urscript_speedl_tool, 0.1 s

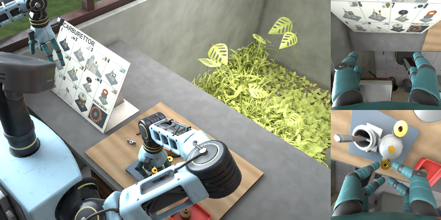R 0 951 698, 0 100 0, 92 0 -39, 24, tips 18 -20 131, 19 20 131, -19 10 127, -19 -9 128. L -393 779 1077, 0 100 0, 73 0 -69, 112, tips 19 66 131, 19 -66 131, -19 -66 131, -19 66 131. Base. Camera 1054, 3 69 72, 100 -4 0

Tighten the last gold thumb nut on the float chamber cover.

speedl(in_tool([0.006, 0.044, 0.006, 0.01, 0.01, -2.19]), a=5) # right
rq_move(196) # right
set_thumb([0.000, 0.000, 0.000]) # right
set_index([0.000, 0.000, 0.000]) # right
set_middle([0.000, 0.032, 0.010]) # right
set_ring([0.000, -0.031, 0.010]) # right
speedl(in_tool([0.000, 0.000, 0.000, 0.00, 0.00, 0.00]), a=5) # left
rq_move(0) # left
set_thumb([0.000, 0.000, 0.000]) # left
set_index([0.000, 0.000, 0.000]) # left
set_middle([0.000, 0.000, 0.000]) # left
set_ring([0.000, 0.000, 0.000]) # left
set_base([0.000, 0.000, 0.00])
